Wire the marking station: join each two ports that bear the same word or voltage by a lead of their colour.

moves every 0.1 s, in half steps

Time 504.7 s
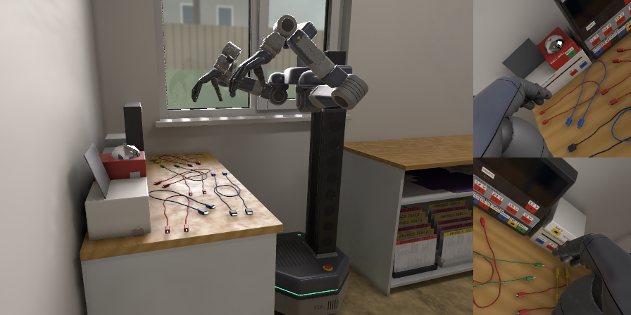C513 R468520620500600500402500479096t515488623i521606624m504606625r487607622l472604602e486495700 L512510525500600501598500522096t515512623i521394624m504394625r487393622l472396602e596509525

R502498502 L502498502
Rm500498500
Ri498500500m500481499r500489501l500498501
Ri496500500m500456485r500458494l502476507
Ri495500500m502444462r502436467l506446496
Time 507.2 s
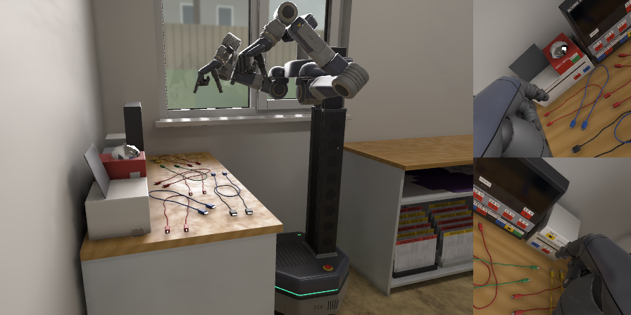C513 R469509620500600500402500479072t515488623i516605624m506543574r490540566l479539560e486486700 L512499525500600501598500522072t515512623i516394624m506456574r490460566l479461560e595500525

R502478502e498474500 L502476502e500474498
L502492502
hold
R502498502
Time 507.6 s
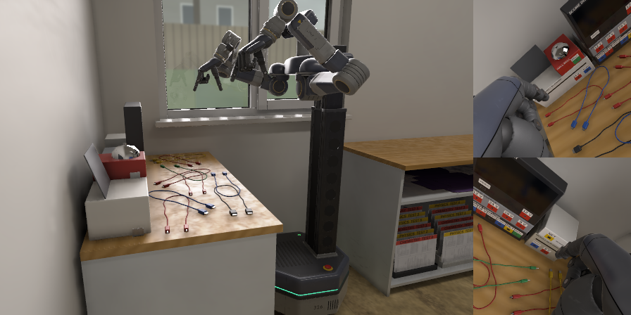C513 R468508620500600500402500479072t515488623i516605624m506543574r490540566l479539560e486483700 L512498525500600501598500522072t515512623i516394624m506456574r490460566l479461560e596497525

hold
hold
B500502500
B501507499
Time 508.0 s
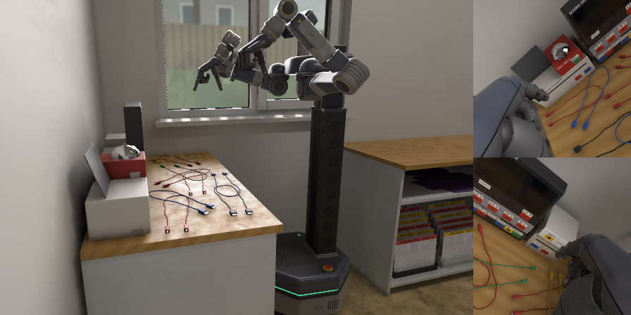C513 R469508620500600500402500479072t515488623i516605624m506543574r490540566l479539560e486482700 L512497525500600501598500522072t515512623i516394624m506456574r490460566l479461560e596497524

B501515498
B502523497
B502530496
B503537495
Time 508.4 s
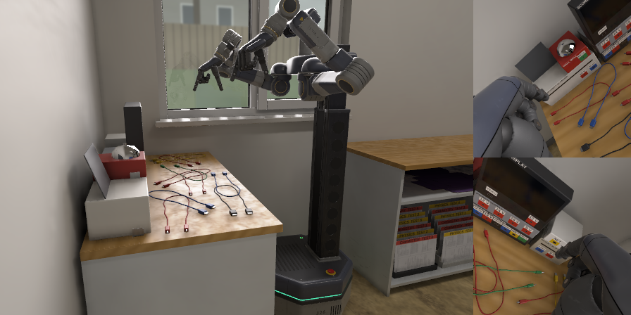C513 R470508610500600500402500480072t515488623i516605624m506543574r490540566l479539560e488482691 L512497515500600501598500521072t515512623i516394624m506456574r490460566l479461560e596497515

B504543495
B504548494
B504553493
B505557492
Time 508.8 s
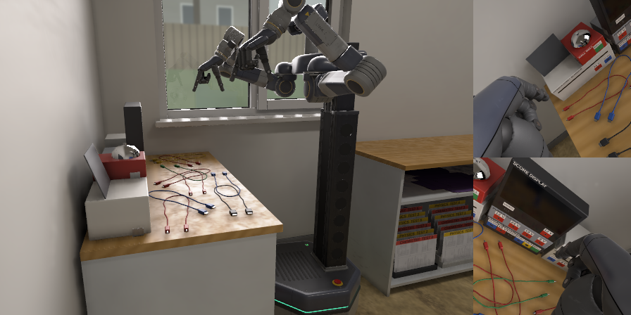C513 R472508591500600500402500482072t515488623i516605624m506543574r490540566l479539560e491482673 L512497495500600501598500519072t515512623i516394624m506456574r490460566l479461560e596497494

B505560492
B505561492
B505563492
B506563492
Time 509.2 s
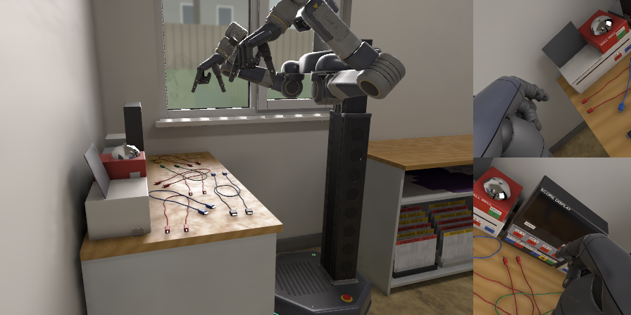C513 R474508566500600500401500484072t515488623i516605624m506543574r490540566l479539560e495482648 L512497469500600501599500516072t515512623i516394624m506456574r490460566l479461560e596497467

L501498504 B506562492
B505560492
B504557493
B504553493
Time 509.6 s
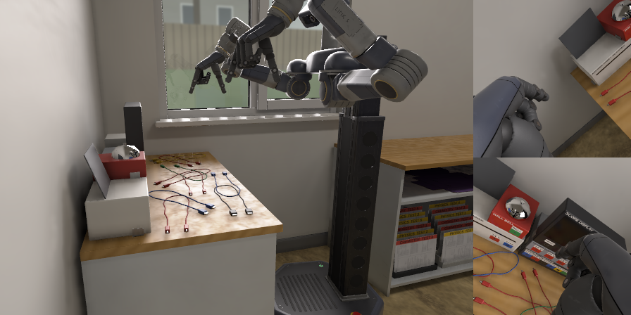C513 R475508543500600500401500486072t515488623i516605624m506543574r490540566l479539560e498482624 L511498445500600501599500514072t515512623i516394624m506456574r490460566l479461560e594496441

B504549494
B504544494
B503538495
B503531496
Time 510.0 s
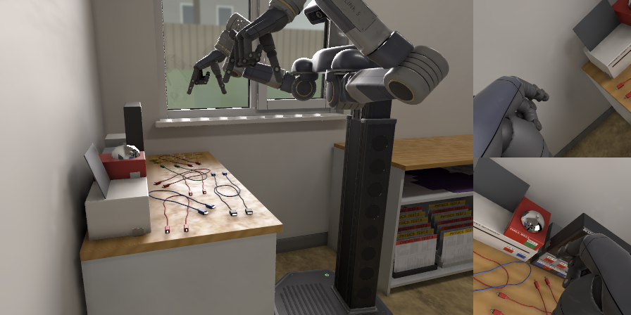C513 R475508526500600500401500488072t515488623i516605624m506543574r490540566l479539560e500482606 L510498428500600501599500512072t515512623i516394624m506456574r490460566l479461560e593496421

B502524497
B502516498
B501508499
hold
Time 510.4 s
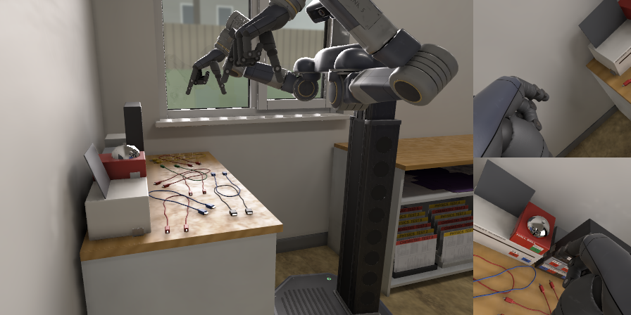C513 R475508521500600500401500489072t515488623i516605624m506543574r490540566l479539560e501483599 L509498422500600501599500512072t515512623i516394624m506456574r490460566l479461560e592496414

hold
hold
hold
hold
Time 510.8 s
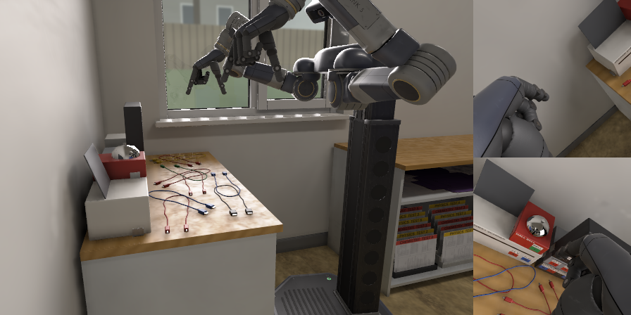C513 R476508522500600500401500489072t515488623i516605624m506543574r490540566l479539560e501482599 L509497423500600501599500512072t515512623i516394624m506456574r490460566l479461560e592497414

hold
hold
hold
R497508510496502499500t500504501i500496501 L491502505502498500500t500496501i500504501
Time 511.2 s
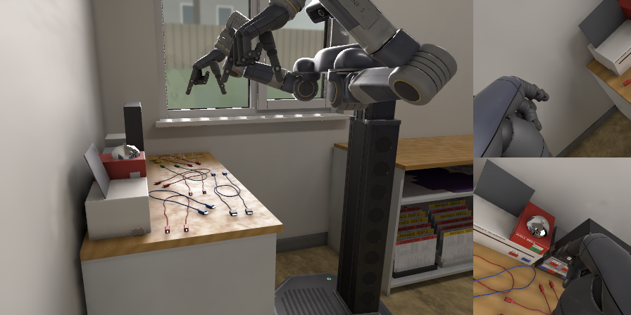C513 R475508521500600500401500489072t515488623i516605624m506543574r490540566l479539560e501482599 L509498423500600501599500512072t515512623i516395624m506456574r490460566l479461560e592497414

R488522516492506499500t500512501i500489501 L475508503504494501500t500488501i500511501
R474542531488510500500t500511501i500488501 L451518505510490503500t500489501i500511501
R460562545482514500500t500513500i500486500 L428526508514486504500t500487500i500514500
R446578559474520500500t500512500i500487500e503572581 L408534510518480504500t500488500i500513500e442508498
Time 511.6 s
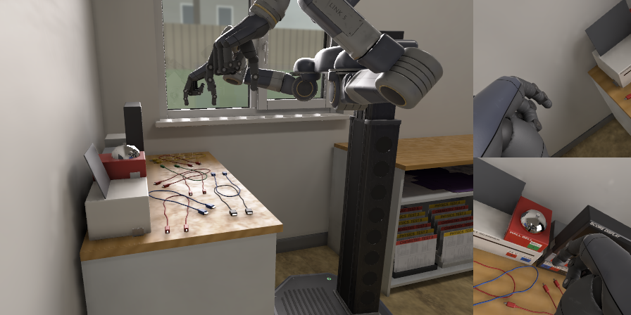C513 R468519528500599488400500497049t515502624i516589625m506543574r490540566l479539560e500491608 L496502424498599510598500521050t515498624i516410625m506456574r490460566l479461560e585498413

R434584572467524502500t499513500i499487500e516582593 L397542514519476507500t500487500i500513500e439514500
R428580581463528505500t500514500i500487500e529592597 L409554528525470511500t500486500i500513500e452536500
R426572585460530509500t500512500i500488500e540596590 L427566545530464516500t500488500i500512500e468550500
R424568585460530509500t500510500i500494500e548598577 L440572552532462520500t500490500i500505500e486560502
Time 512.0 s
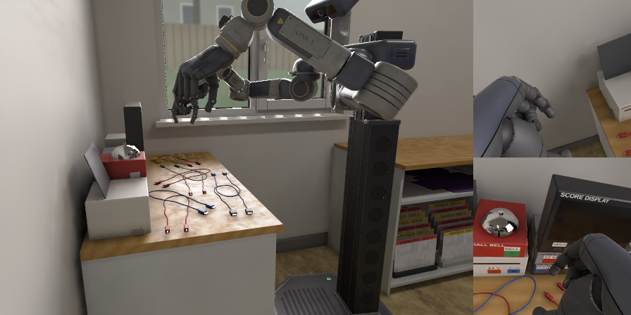C513 R451536544491592462402498519026t515518624i515574625m506543574r490540566l479539560e506510628 L476516431485595528590501544026t515482624i516426625m506456574r490460566l479461560e575504413

R426572583462530509500t500507500i500496500e554598562 L448574558531460522500t500493500i500504500
R429580579464528509500t500499500i500497500e557600544 L452574558531460522500t500498500i500503500
R436590570468524510500t501506498i501489498m500500498r500500498l500500498e557596530 L457574561532460520500t500501500i500501500
R448606558475520509500t500501500i500498500m500500501r500500499l501500500e553594511 L487574569529462522500t500495499i500506499m500500499l500500499
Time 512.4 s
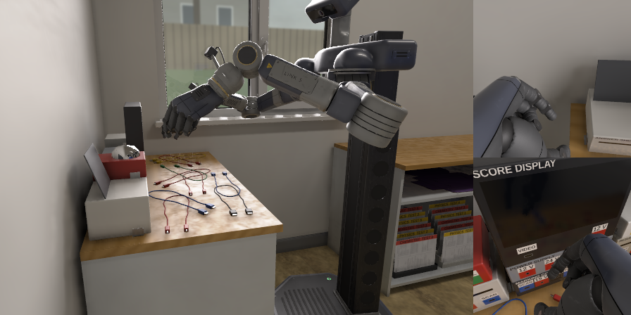C513 R435554560476579443407500538017t515523624i516567624m506543573r490540565l478539559e518531639 L465532445461583541573501568021t515479624i516428625m506457574r490460566l479461560e573519414

R460620543481516507500t501511498i501492498m500500499r500500498l500500499e551590497 L520568575525464524500t500498500i499501500m500500501
R469624536485514508500t500500501i499504501m500500501r500500501l500500501e546584486 L541554568519470521500t500492499i500507499m500500499r500500499
R471620532487514508500t500505499i500495499r500501500e541576477 L545538555514476516500t500501500i500498500m500500501r500499500
R477606523489512507500t499496501i499505501r500500501e530562472 L533526537509484511500i500499500
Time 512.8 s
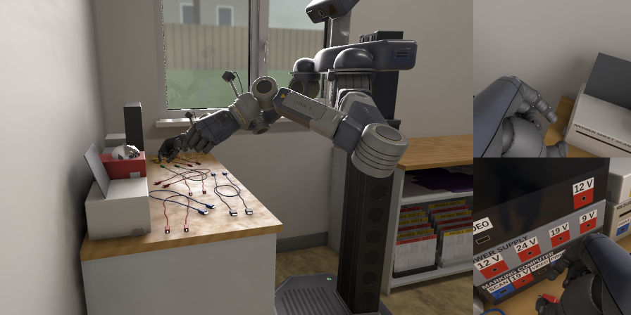C513 R428580567466570437412500547012t515528624i516566624m506543574r490540565l478539559e529550637 L472542458441570541557500582015t515474624i516432625m506457574r490460565l479461559e577535418

R483584510494506503500i499503501 L519516523505492507500r500500501l500500501
R490556501498502502500i499504501 L509508509
R496532497
R500514500 L502498500500500500500
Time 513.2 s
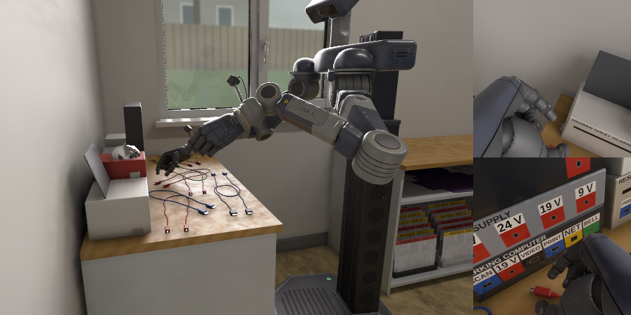C513 R425591567464568436413500549017t515524624i515570625m506543574r490540566l478539559e531556633 L473544460439568540555500583018t515476624i516430625m506457575r490460566l478461560e579540420

R502504500500502500500
L502498500
hold
hold
hold
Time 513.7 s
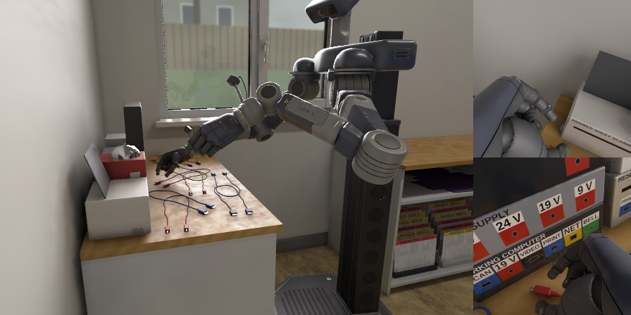C513 R425592567464568437413500550017t515524624i515570625m506543574r490540566l478539559e532557632 L473544460439568540555500583018t515476624i516430625m506457575r490460566l478461560e579540420

R502496502 L504498501
hold
R502496502
hold
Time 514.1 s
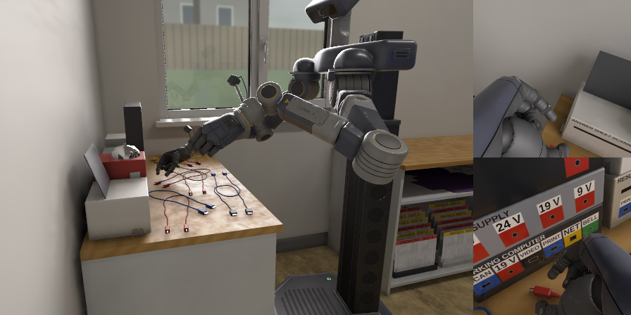C513 R425591567464568437413500549017t515524624i515570625m506543574r490540566l478539559e532557632 L474544460439568540555500583018t515476624i516430625m506457575r490460566l478461560e579540420

R502498500
hold
R496504497t500505500i500495500
R489514494
R485524494t500505500i500495500 L502498500
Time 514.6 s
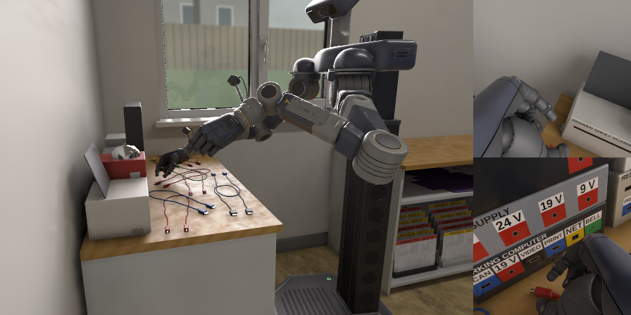C513 R424593567464568437413500549011t515528624i515566626m506543574r490540566l478539559e530557631 L474544460439568540555500583018t515476624i516430625m506457575r490460566l478461560e579540420

R484530496t500504500i500494500
R490530497t500504500i500494500
R496526497t500504500i500494500e493502489
R500520500t500504500i501494500
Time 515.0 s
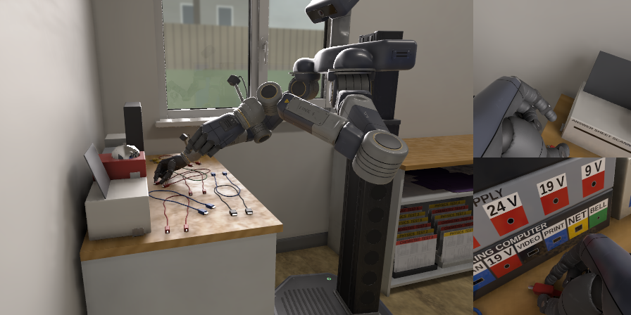C513 R421599566464568436413500549004t516532624i516559626m506543574r490540566l478539559e529558628 L474544460439568540555500583018t515476624i516430625m506457575r490460566l478461560e579540420

Rt500504500i501494500
Rt499501499i500498499
Rt499509497i501490496m500500499r500500499l501500499
Rt500518493i503482492m500500497r500500497l501500497
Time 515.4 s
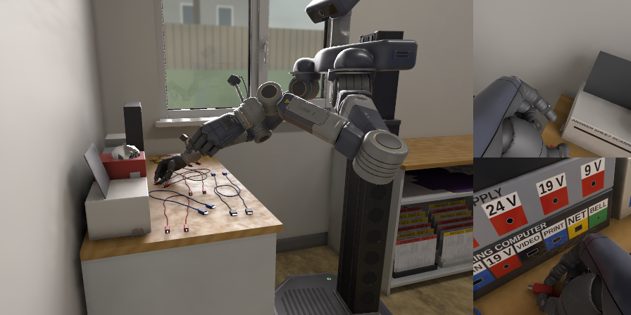C513 R421600566464568436413500549002t517533624i516557625m506543573r490540565l479539559e529558628 L474544460439568540555500583018t515476624i516430625m506457575r490460566l478461560e579540420

Rt501523491i504478490
Rm500500497r500500497
R504498501m500500497r500500497l501500498
R502484502500500500500t500521492m500500497l501501498
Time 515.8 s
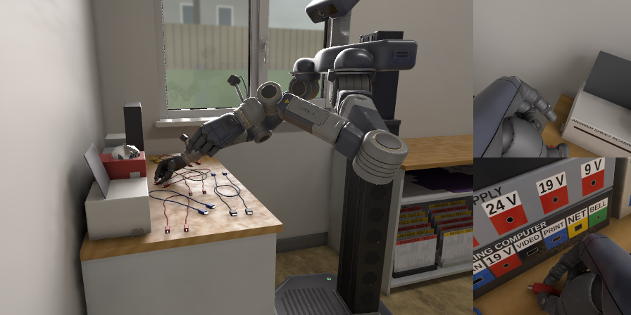C513 R421599566464568436413500549000t516534624i517556625m506543569r490540562l479539556e529558628 L474544460439568540555500583018t515476624i516430625m506457575r490460566l478461560e579540420

R505464507500506502500t500517494i502482492m500500497r500500497l501501498
R514446514500516502500t500511497i501488496m500500497r500500497l500500498
R525442522500526500500t501509498i502491497m500500497l500500498e520516499
R530444528500538500500t501510497i502490496m500500497r500501497l500500498e519522491
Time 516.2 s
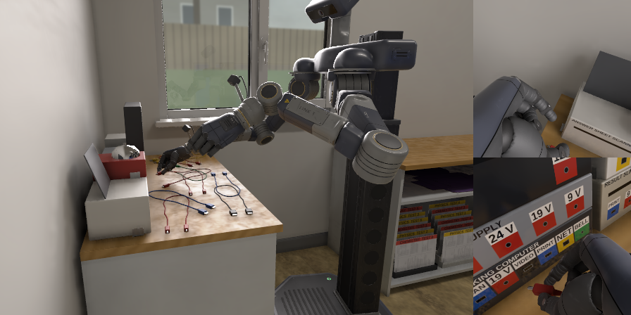C513 R424588570454568443421499562002t515534624i516557625m506544566r490540559l479540553e532560628 L474544460439568540555500583018t515476624i516430625m506457575r490460566l478461560e579540420

R528446530500544500500t501513496i502487495m500500497l500501498
R522446529500546500500t502516495i502485494m500501498
R507448525500548500500t502518494i503483493m500501498r500501499l500501499
R485450518500548500500t503520493i504481492r500502499l500501499
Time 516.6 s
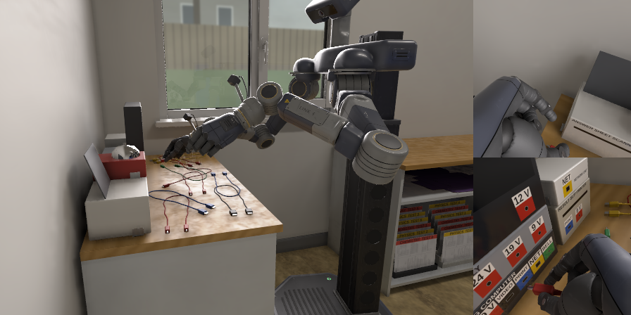C513 R427577576437568462448500585001t515534624i516557625m506545563r490541557l478541551e532564623 L474544460439568540555500583018t515476624i516430625m506457575r490460566l478461560e579540420

R468450512500548500500t503521492i504479491e427462458
R462454509500548500500i501478490e422452451
R465478505500538500500t504517494i497481492
R470520498500520500500t505510497i499488496r499501499
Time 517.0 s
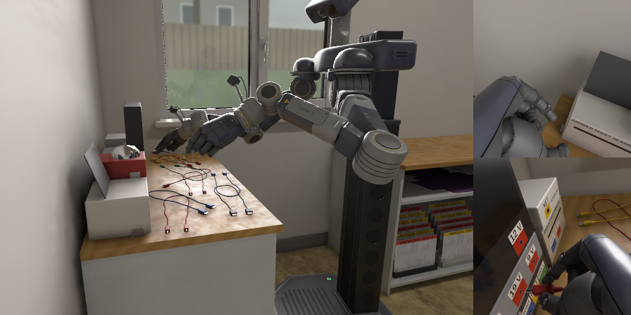C513 R418571578429568482476500597000t514535624i520556626m506545563r490543556l478542551e518556613 L474544460439568540555500583018t515476624i516430625m506457575r490460566l478461560e579540420

R480540497500508500500t505508497i498490496
R490534499
R496518499i501490496
hold
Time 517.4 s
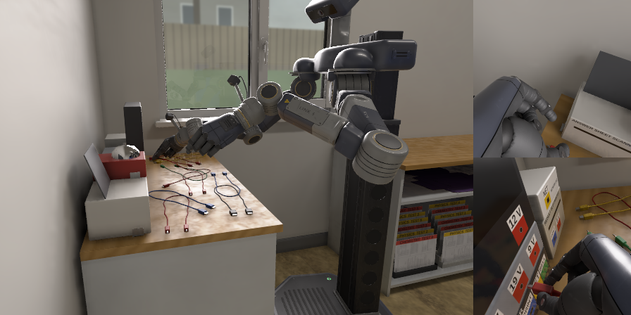C513 R416577578429568484478500597002t517534624i516557625m506545563r490543555l478542551e517556610 L474544460439568540555500583018t515476624i516430625m506457575r490460566l478461560e579540420

R502500500i501491497
hold
hold
R500498502500496498500
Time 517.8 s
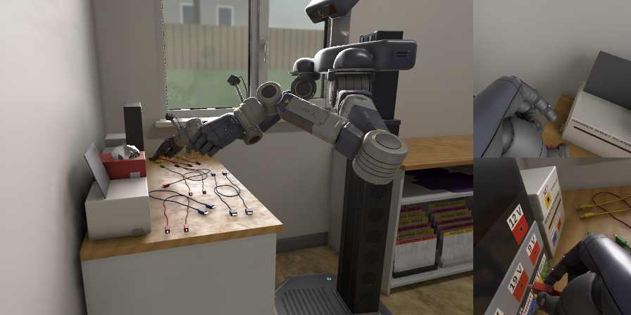C513 R416578578429568483477500597002t518534624i516557625m506545563r490543555l478542551e517556610 L474544460439568540555500583018t515476624i516430625m506457575r490460566l478461560e579540420

R496496501500494498500
R494496499500496498500
R494498499
R494500499
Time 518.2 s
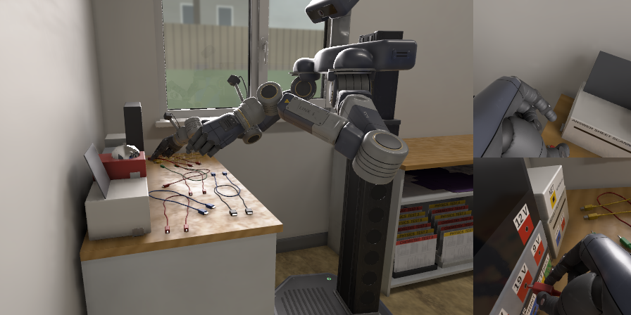C513 R414577577430569482475500597002t518534624i516557625m506545563r490543555l478542551e516555610 L474544460439568540555500583018t515476624i516430625m506457575r490460566l478461560e579540420

R494500499t500509498
R494500499498502500500
R496498499494504499500
R496496497492506499500
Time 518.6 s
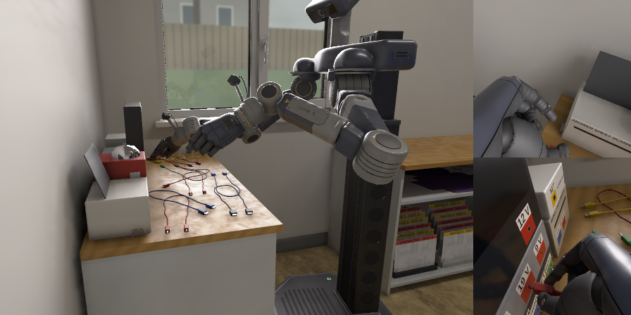C513 R413577577430569481477503597002t516534624i516557625m506545563r490543555l478542551e515554609 L474544460439568540555500583018t515476624i516430625m506457575r490460566l478461560e579540420

R495496495492508499500t502512497i502488496
R492498497492508499500t502514496i502486495
R492500497t503516494i503483493
R494498497498502500500t503517493i503481492
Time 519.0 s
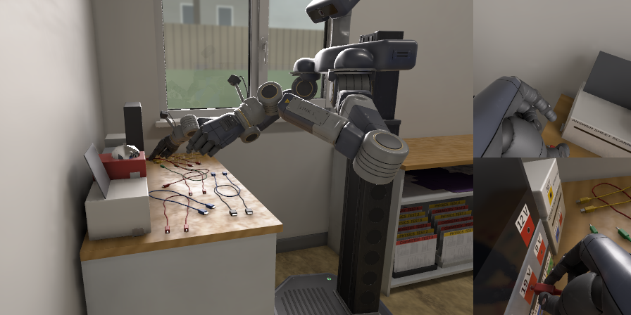C513 R412577577430569482481507598001t515535624i516557625m506545563r490543555l478542551e514553606 L474544460439568540555500583018t515476624i516430625m506457575r490460566l478461560e579540420

Rt504519493i504479491
Rt504520492i504478490
hold
R496500497t505524490i505474488
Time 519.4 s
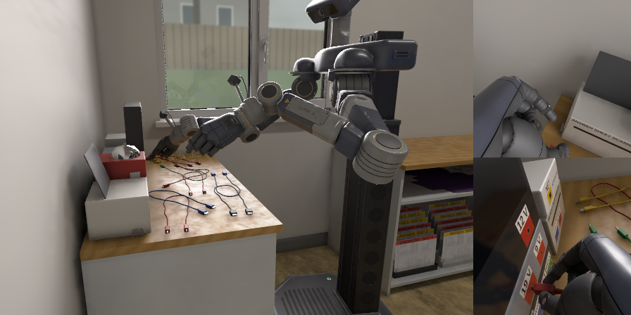C513 R412577577430569482482507598000t515535623i518557626m506545563r490543555l478542551e513553606 L474544460439568540555500583018t515476624i516430625m506457575r490460566l478461560e579540420

Rt506534483i506465479r500500501
R497502495499498504500t507535482i507463478
R497502494496502514500t507536482e504504503
R495500491491506525500i508463478
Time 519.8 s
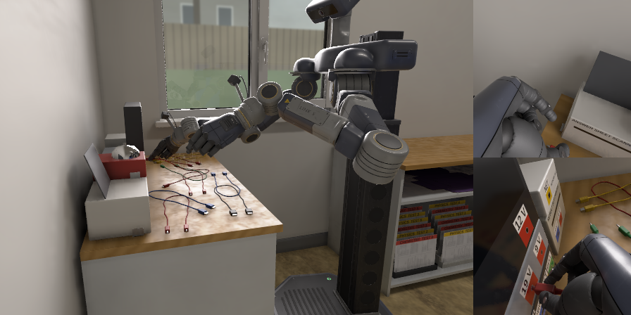C513 R412577576426564482483508598000t515536623i516557625m506545563r490543556l478542551e514554607 L474544460439568540555500583018t515476624i516430625m506457575r490460566l478461560e579540420

R492504497484500528500
R490506503480494530500
R488502496484500526500t506536481i509461477r500500499
R490496486491508521500
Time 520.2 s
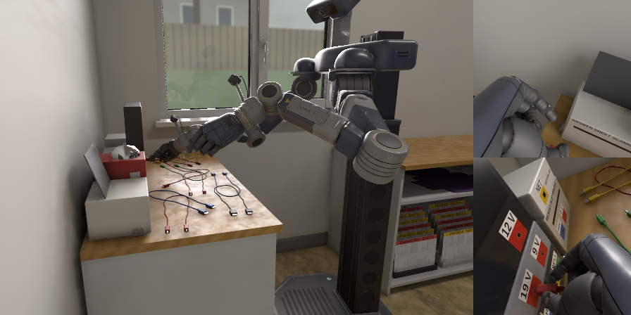C513 R411578577415547477483516597000t511538623i516558626m506545563r490543556l478542551e519559609 L474543460439568540555500583018t515476624i516430625m506457575r490460566l478461560e579540420

R485498488492502513500 L500500500
R482500496489494505500
R483498494
R481498489498500502500
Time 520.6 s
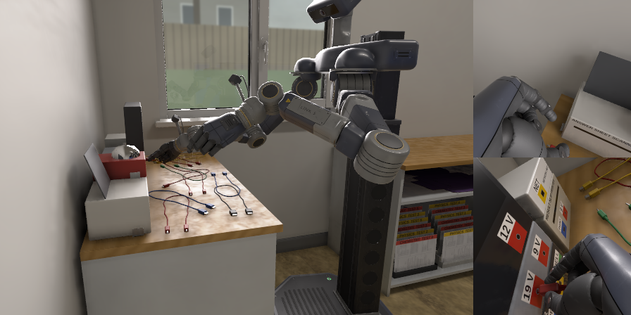C513 R410578577414544475483520596000t508539622i516559626m506545563r490543556l478542551e520560609 L474543460439568540555500583018t515476624i516430625m506457575r490460566l478461560e579540420

R484498488500502502500
R484498488
hold
hold
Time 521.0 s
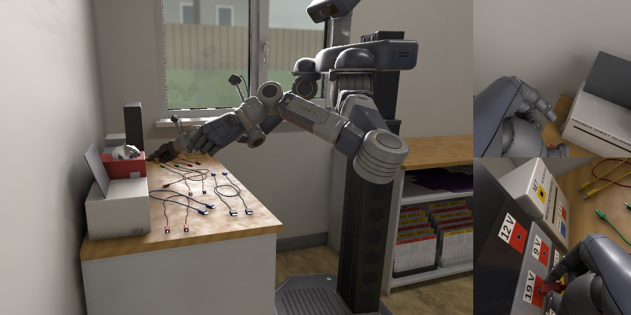C513 R410578576413544477484520597000t507540621i516559626m506545563r490543556l478542551e519559607 L474543460439568540555500583018t515476624i516430625m506457575r490460566l478461560e579540420

R494498497500498502500t512532483
R502498500500500500500t511523490i506468484m500500502r500499502l500499501
R500500500t509506499i502488495m500499507r500499504l501498505
R500498500t508492502i500503499r500497507l501498508
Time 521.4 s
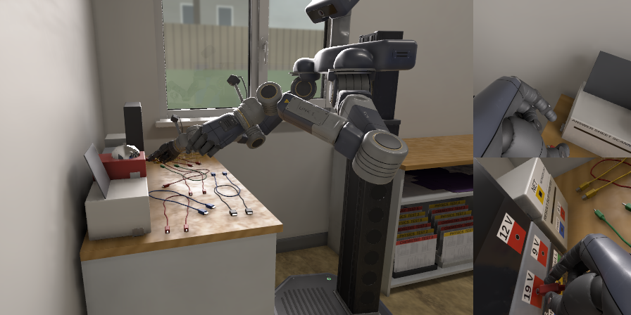C513 R411578577413545477485520597000t508538622i516559626m506544567r490542559l478540553e520560608 L474544460439568540555500583018t515476624i516430625m506457575r490460566l478461560e579540420

Rt508491502i499505499m500499509r500498508
Rt508491502i499505499r500499507
R502500500504496503500i499504500r500500504l500500502
R506500503508494503500t500499501i499501501r500500504
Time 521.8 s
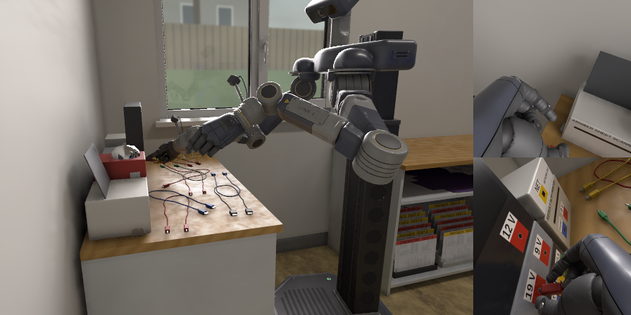C513 R410578576413544476483518597010t517529624i515564625m506543574r490540566l479539559e520560608 L474544460439568540555500583018t515476624i516430625m506457575r490460566l478461560e579540420

R507504505517486506500e511504522
R509506507525478507500t498502500i500499500
R509506507527478508500r500501500
R509504505523480509500r500500499
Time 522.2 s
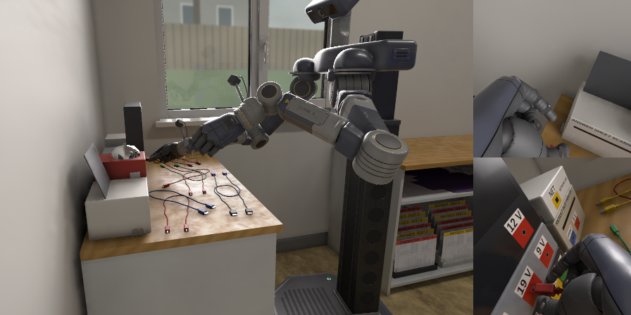C513 R412579577415544472468500595008t515530625i515563625m506543574r490540568l479539560e524562613 L474544460439568540555500583018t515476624i516430625m506457575r490460566l478461560e579540420

R506502503513488506500r500500498
Rr500500498
R502498502502500500500
hold
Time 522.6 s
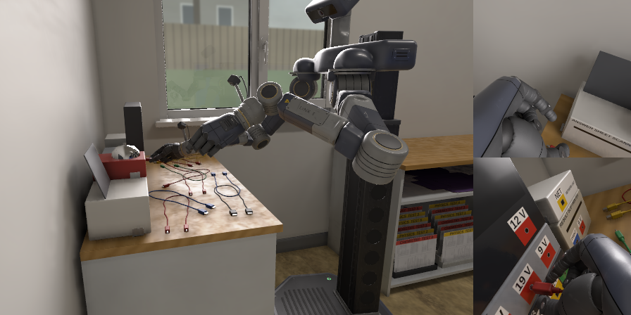C513 R412579578415544471465495594008t515530625i515563625m506543574r490540566l479539560e526563615 L474544460439568540555500583018t515476624i516430625m506457575r490460566l478461560e579540420

Rt500505500i500497500
R504500499500506500500t500506500i500496500
R505498497502512502500t500506500i500496500
Rt500506500i501495500
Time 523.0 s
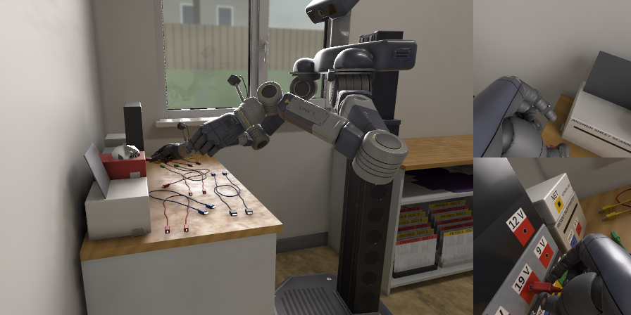C513 R413579577413544475470494595002t515535625i515561626m506543574r490540566l479539560e525563613 L474544460439568540555500583018t515476624i516430625m506457575r490460566l478461560e579540420

Rt500508498i501493498
Rt503523491i504477491m500500498r500500497l500500498
Rt505537481i507464481m500500497l501500497
R502500500t506540477i509461477m500500497r500500497
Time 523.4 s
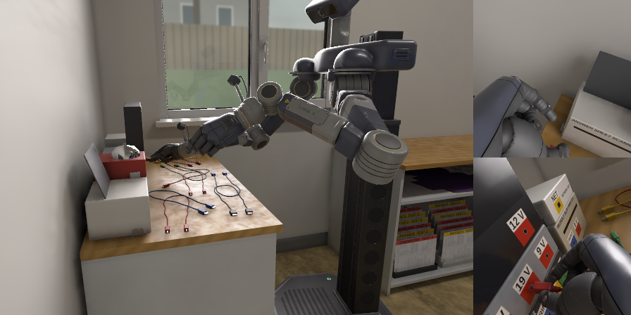C513 R413579577413544476470494595000t515538624i516559625m506543572r490540564l479539557e525563613 L474544460439568540555500583018t515476624i516430625m506457575r490460566l478461560e579540420

R502498500498502500500t506539478m500500497r500500497l501501497
R500498498496502497500m500500497r500500497
R499496496494504497500m500500497r500500497l500500498
R495494493492508499500m500500497r500500497l500500498
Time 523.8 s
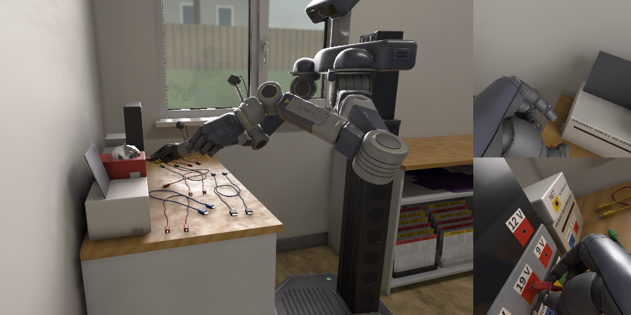C513 R412579577413544477473497596000t514538624i516559626m507544568r490540561l479540555e524562612 L474544460439568540555500583018t515476624i516430625m506457575r490460566l478461560e579540420

R491494491490508499500
R487496494488502498500m500500497r500501497l500501498
R484498498486498498500
R483496492488502498500t508537479m500500497l500501498
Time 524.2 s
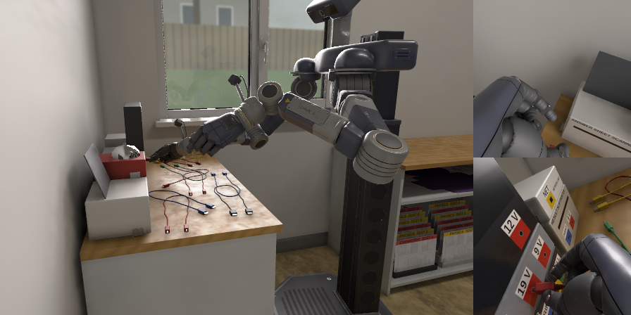C513 R412579577413544476476506597000t510540623i516560626m507544565r490541558l478541552e523562610 L474543460439568540555500583018t515476624i516430625m506457575r490460566l478461560e579540420

R482494483492508499500m500501498r500501499
R480496483494506499500
R479498489494500499500
R487500492496496499500t515534482m500501499r499501499
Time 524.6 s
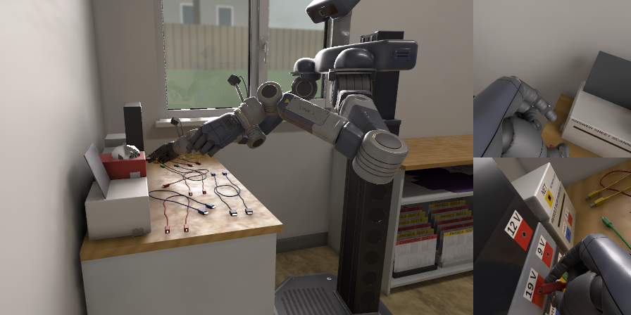C513 R410578576413544478481511598000t502543621i516559625m507545564r490542557l478541551e520560607 L474544460439568540555500583018t515476624i516430625m506457575r490460566l478461560e578540420

hold
hold
hold
hold
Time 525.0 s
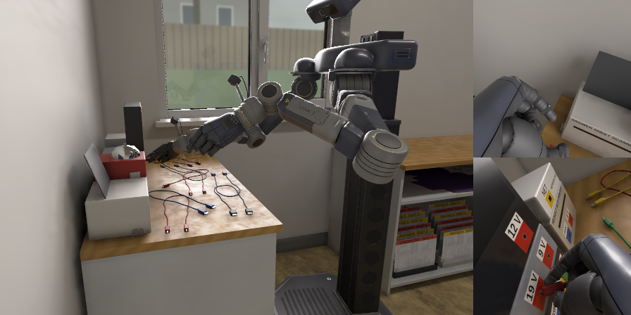C513 R409577577413544478481511598000t500544620i517557625m507545563r490542557l478541551e520560608 L474543460439568540555500583018t515476624i516430625m506457575r490460566l478461560e578540420

R499502494500498500500t519531484i507465479r500501499
R502500500500500500500t518522491i505473487m500500502r500500501l500500501
R502500500t515503500i501492497m500498507r501497503l501497503e499496506
Rt512489504i498506501m500499507r501497507l501498505
